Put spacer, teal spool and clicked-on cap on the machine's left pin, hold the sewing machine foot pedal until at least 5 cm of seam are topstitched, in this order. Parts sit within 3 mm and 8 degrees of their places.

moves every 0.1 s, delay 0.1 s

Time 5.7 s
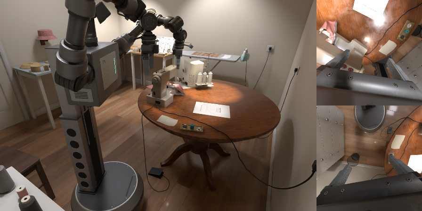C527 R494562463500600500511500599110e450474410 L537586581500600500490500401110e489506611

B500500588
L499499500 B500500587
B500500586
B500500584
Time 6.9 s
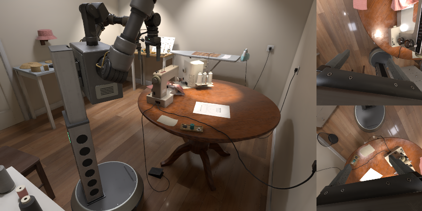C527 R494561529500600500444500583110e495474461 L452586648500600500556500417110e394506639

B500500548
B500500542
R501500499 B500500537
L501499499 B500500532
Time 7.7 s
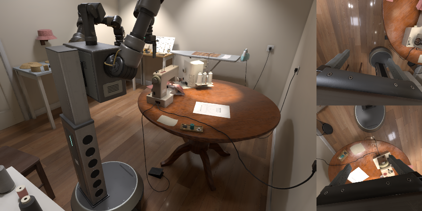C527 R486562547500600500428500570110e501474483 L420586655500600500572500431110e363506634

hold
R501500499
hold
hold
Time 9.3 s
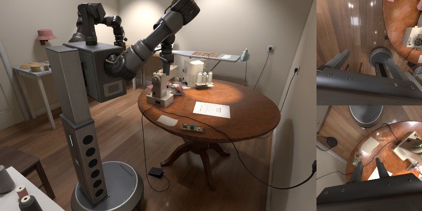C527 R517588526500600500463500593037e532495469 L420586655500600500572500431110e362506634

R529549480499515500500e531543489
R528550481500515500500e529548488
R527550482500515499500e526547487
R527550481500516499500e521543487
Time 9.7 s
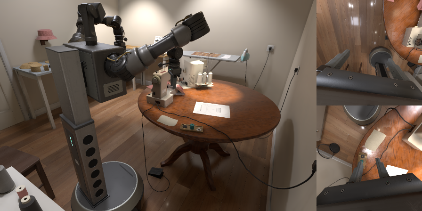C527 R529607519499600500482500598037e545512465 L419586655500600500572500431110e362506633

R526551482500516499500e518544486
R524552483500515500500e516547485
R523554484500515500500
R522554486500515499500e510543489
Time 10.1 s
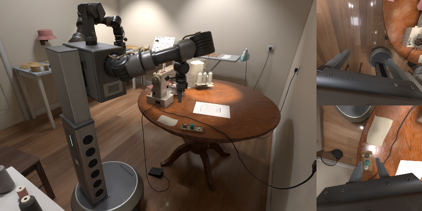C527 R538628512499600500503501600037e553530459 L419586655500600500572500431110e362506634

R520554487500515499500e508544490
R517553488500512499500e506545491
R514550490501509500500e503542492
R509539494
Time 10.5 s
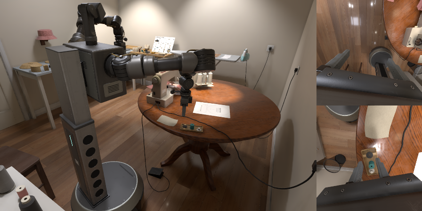C527 R546649506500600499522501598037e556548455 L420586655500600500572500431110e362506633

R505527497
R502514500
R501507500500500499500
hold
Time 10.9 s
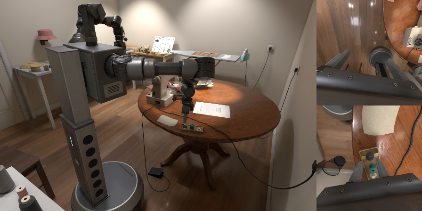C527 R548659505500600500524500597037e556557454 L420586655500600500572500431110e362506633

hold
hold
R500504501
R500512501
R500518501
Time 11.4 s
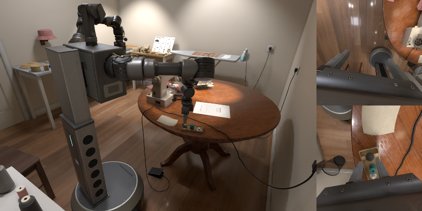C527 R548661505500600500524500597037e557557455 L419586655500600500572500431110e362506633

R500520501
R501517501
R500514500
R500511499
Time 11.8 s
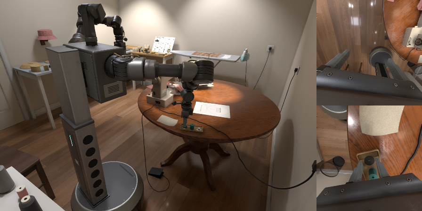C527 R549668506500600500524500597037e557562457 L420586655500600500572500431110e362506633

R499507500
R500504500
R500503500
R500504500
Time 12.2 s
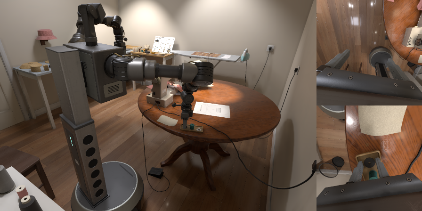C527 R548671506500600500524500597037e557564458 L420586655500600500572500431110e362506633

R500503500
R500504500
hold
R500503500
R500502500
R500502500500500500488
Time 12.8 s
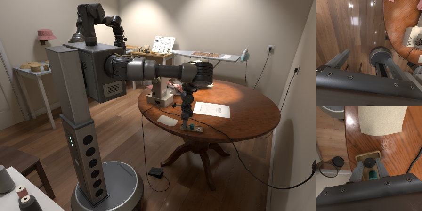C527 R548671506500600500524500597037e557564458 L419586655500600500572500431110e362506633

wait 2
R500501500
hold
R500501500500500500492
hold
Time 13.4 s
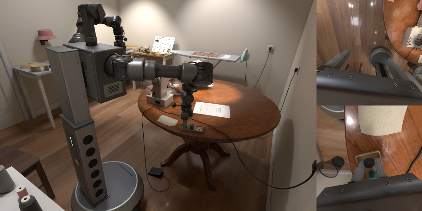C527 R548671506500600500524500597030e557564458 L419586655500600500572500431110e362506633

hold
R499489503
R498477506
R495462514501501500500
R492454521500503501500
R490449528500508501500
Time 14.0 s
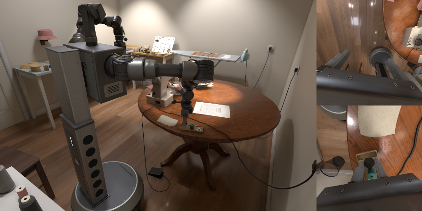C527 R548663508500600500525500597030e557560458 L420586655500600500572500431110e362506633

R489450532499514500500
R489452534499518500500e497468530
R488454535500519500500
R488455536500519500500
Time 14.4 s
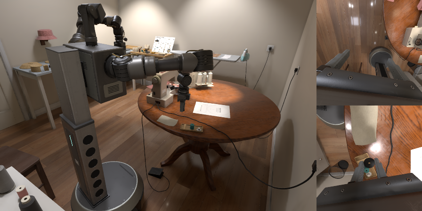C527 R543643520500600500540500592030e556548467 L420586655500600500572500431110e362506633

R487455538500520501500e490464533
R487456539500520501500e487462534
R486457540500520500500e483460535
R486459541500519500500e480464535
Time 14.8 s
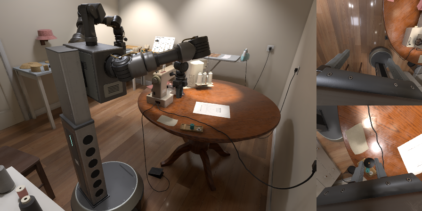C527 R539626535500600500563500577030e553535479 L420586655500600500572500431110e362506633

R486460542500519500500e479468535
R486461542500519500500e476469535
R485462543500519500500e472469536
R485464545500519500500e471474536
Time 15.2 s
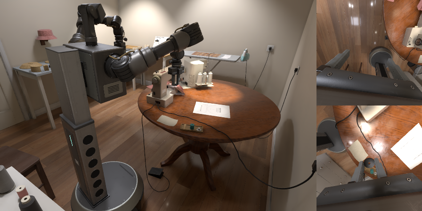C527 R533610551500600500581500558030e544521494 L419586655500600500572500431110e362506633

R484465547500520500500e468477538
R484467548500520500500e464479539
R484469549500519500500e462483540
R483473550501519500500e460490543
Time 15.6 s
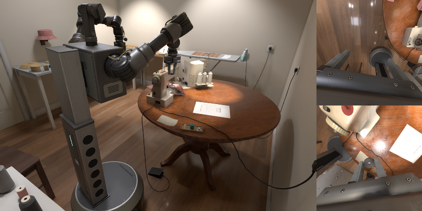C527 R527596569500600499594501534030e531511509 L420586655500600500572500431110e362506633

R483477551501519500500e455493544
R483483551500517499500e451500546
R484487549500514499500e450508546
R487494538500509499500
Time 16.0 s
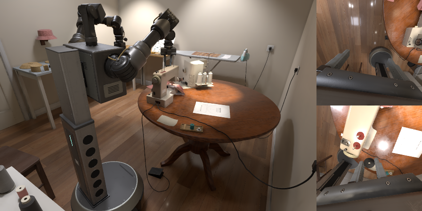C527 R520586589499600500600501509030e513509526 L420586655500600500572500431110e362506633

R492498526
R497500513501500500500
R499500506
R501500502
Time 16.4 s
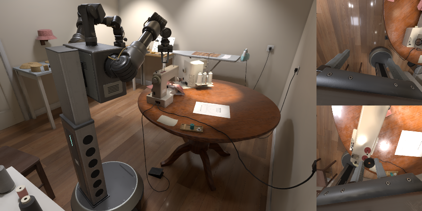C527 R516585601500600500600500501030e501513538 L419586655500600500572500431110e362506633

hold
hold
hold
hold
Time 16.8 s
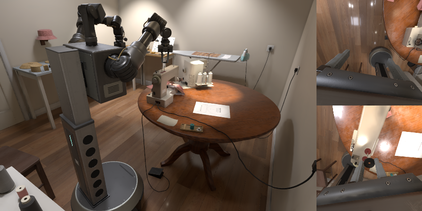C527 R516585602500600500600500502030e500513538 L419586655500600500572500431110e362506633

R499503501
R498506503
R498509505
R498508506
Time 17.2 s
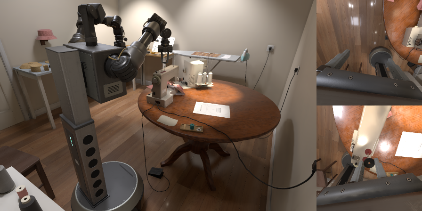C527 R516586602500600500600500502030e500514539 L420586655500600500572500431110e362506633

R499506505
R499504503
hold
hold
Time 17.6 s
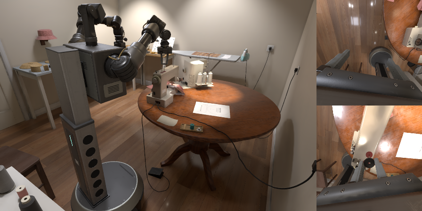C527 R515588604500600500600500502030e499516541 L419586655500600500572500431110e362506633

hold
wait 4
R500501500
R500504501
R500506501
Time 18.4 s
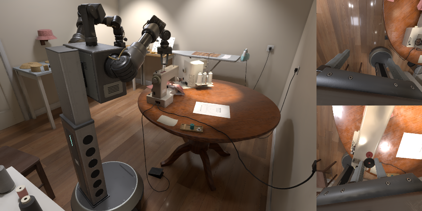C527 R515589604500600500600500502030e499516541 L419586655500600500572500431110e362506633

R500506501
R500506500
R500506499
R500506499
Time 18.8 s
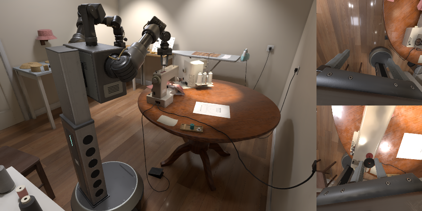C527 R515591605500600500600500502030e500518541 L419586655500600500572500431110e362506633

R501506500
R500506500
R500506500
R500506499
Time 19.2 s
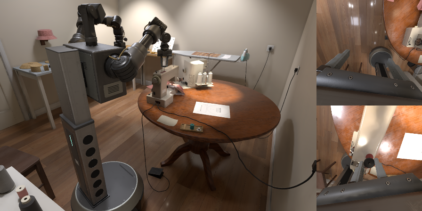C527 R515594605500600500600500502030e501519541 L419586655500600500572500431110e362506633

R500506499
R500506500
R500506500
R500506500
